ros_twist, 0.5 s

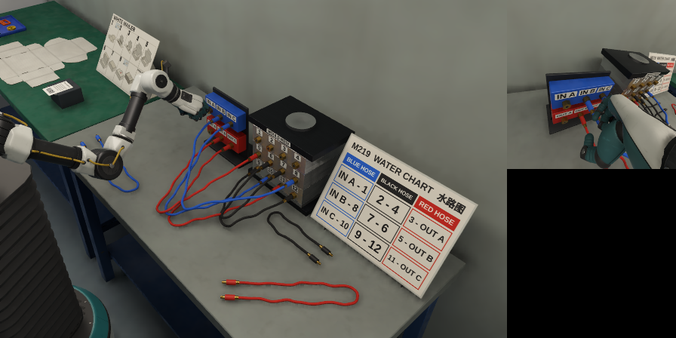R 570 -498 1051, 32 10 -94, 31 -95 0, 14, tips 17 26 106, 17 68 107, 6 43 75, -10 40 67, -21 39 59. Base. Camera -729 -1202 2010, 72 27 -64, 35 -94 1

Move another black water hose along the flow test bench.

twist: {linear: {x: 0.000, y: -0.001, z: 0.000}, angular: {x: 0.00, y: 0.00, z: 0.00}}
gripper: {position: 0.015}
thumb: {thumb_x: 0.000, thumb_y: 0.000, thumb_z: 0.000}
index: {index_x: 0.000, index_y: 0.000, index_z: 0.000}
middle: {middle_x: 0.000, middle_y: 0.000, middle_z: 0.000}
ring: {ring_x: 0.000, ring_y: 0.000, ring_z: 0.000}
little: {little_x: 0.000, little_y: 0.000, little_z: 0.000}
cmd_vel: {linear: {x: -0.018, y: -0.055}, angular: {z: -0.018}}
